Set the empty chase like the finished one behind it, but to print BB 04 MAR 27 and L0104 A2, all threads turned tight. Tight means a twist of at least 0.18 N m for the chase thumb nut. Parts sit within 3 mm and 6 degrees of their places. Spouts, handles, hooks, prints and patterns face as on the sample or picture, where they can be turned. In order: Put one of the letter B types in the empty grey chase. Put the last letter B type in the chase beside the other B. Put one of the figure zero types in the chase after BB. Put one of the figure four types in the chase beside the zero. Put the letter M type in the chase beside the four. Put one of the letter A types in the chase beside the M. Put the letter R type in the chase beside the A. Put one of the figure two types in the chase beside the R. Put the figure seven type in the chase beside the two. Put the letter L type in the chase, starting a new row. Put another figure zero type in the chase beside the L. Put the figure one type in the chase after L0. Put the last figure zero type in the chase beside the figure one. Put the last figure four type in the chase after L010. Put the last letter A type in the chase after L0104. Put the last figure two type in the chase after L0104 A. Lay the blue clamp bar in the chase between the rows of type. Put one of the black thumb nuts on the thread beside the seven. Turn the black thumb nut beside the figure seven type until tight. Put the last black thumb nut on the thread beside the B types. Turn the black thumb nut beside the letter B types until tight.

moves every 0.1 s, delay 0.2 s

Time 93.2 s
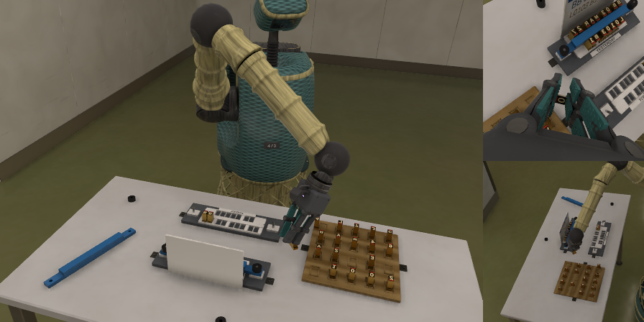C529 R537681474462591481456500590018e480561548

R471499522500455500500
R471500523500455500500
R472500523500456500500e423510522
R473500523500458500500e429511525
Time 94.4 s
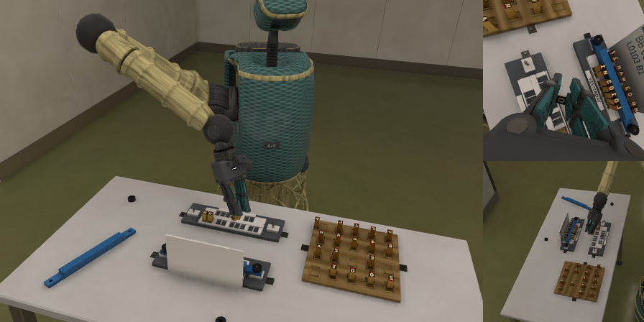C529 R503681503528590468425500434018e392578577

R483501516501475500500
R487501512501481501500
R492504509501486501500
R495509506500491501500
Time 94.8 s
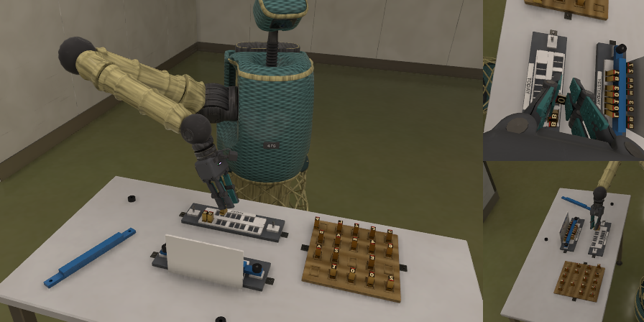C529 R494681511539590482459500409018e374597585

R497513503500495501500
R499513501
R500511500
R500510500
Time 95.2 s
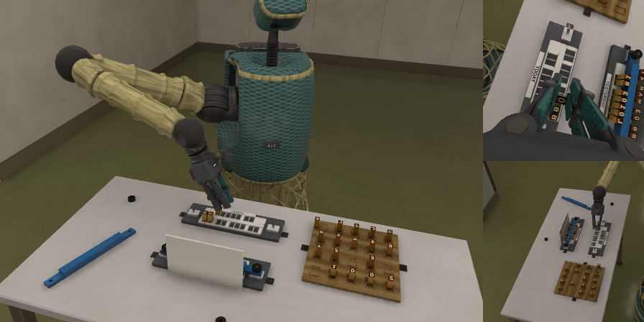C529 R492685514541591488473500404018e371603585

R500509500500500500500
R501507500
R501504500
hold
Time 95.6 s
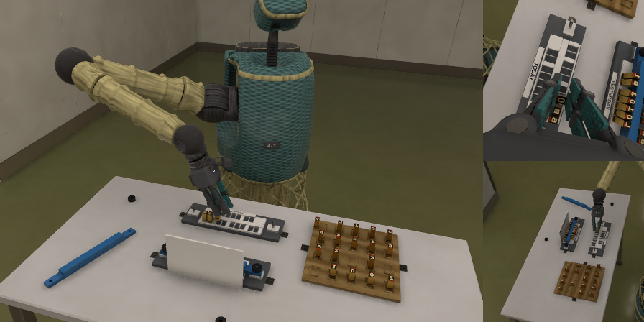C529 R491689514541591489474500404018e371604584

hold
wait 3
R500502500
R500504500500501500500
R500504500
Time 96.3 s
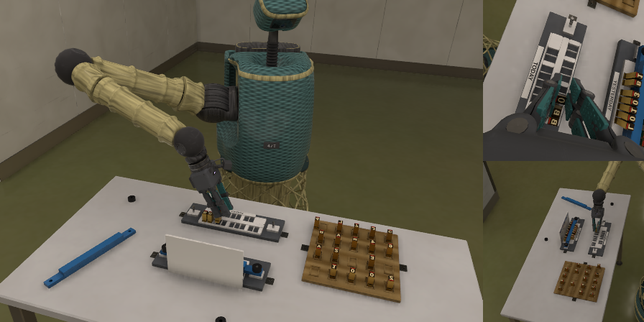C529 R491691514541591489474500404018e371604584

R501503501500501500500
R501504500
R500504500
R500503499
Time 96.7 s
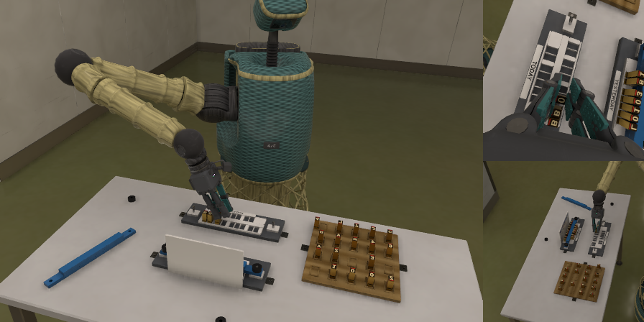C529 R491692514541591488473500404018e371605583

R500502499
hold
hold
R500503499500500500513
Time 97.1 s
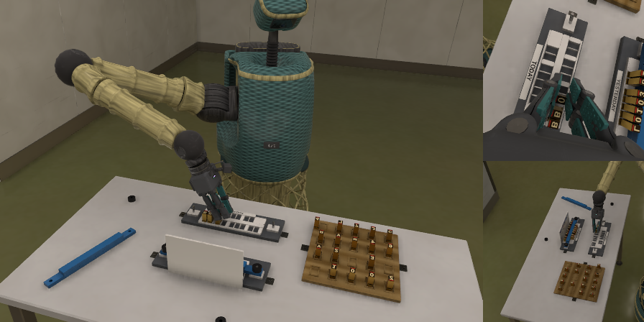C529 R491693514541591489472500404018e371605583

hold
hold
hold
R500495501
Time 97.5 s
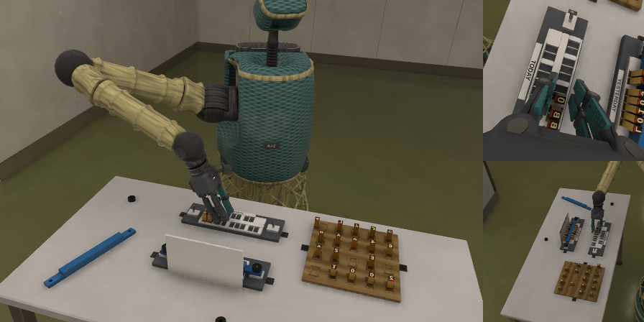C529 R491694513541591489472501404031e371605582

R500490501
R502483501
R504476500
R508477500
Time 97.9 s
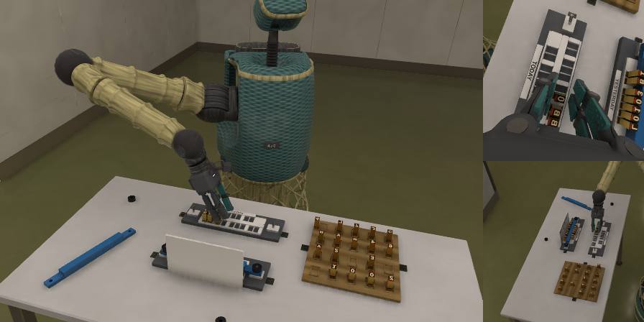C529 R491692514541591489472501404031e371605583

R514487500
R523495500
R533499499500499500500
R542499499
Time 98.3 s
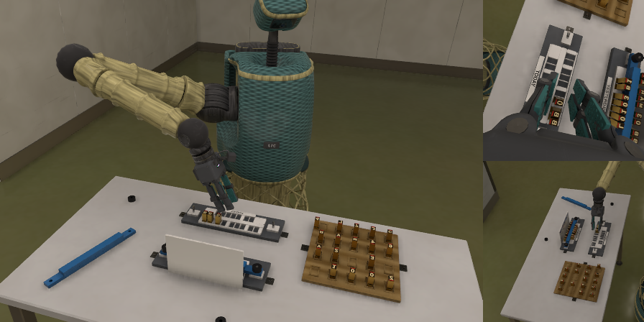C529 R496684514541591489472500404031e373601583

R549500500500499500500
R556499500
R561500500499499500500
R565500500499498499503
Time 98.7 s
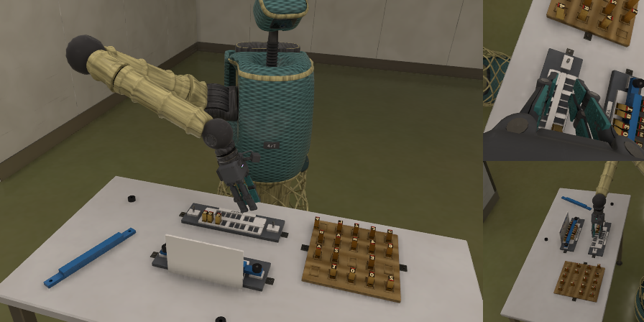C529 R514684513540591489474500404031e387591571

R565500500500498499500
R561499500e560481471
R557499500500499499500e557484476
R550501500
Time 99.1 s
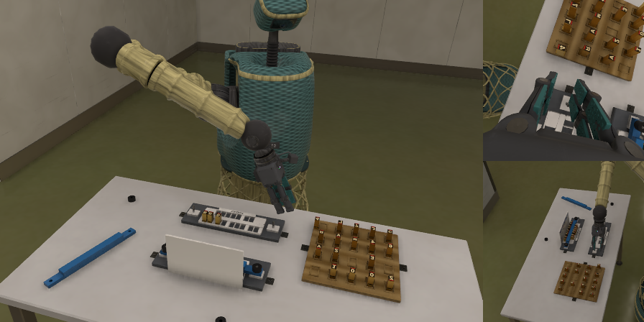C529 R541684513540591490476500403034e411580555

R540503499
R530505499500499499500
R521505500
R514503500
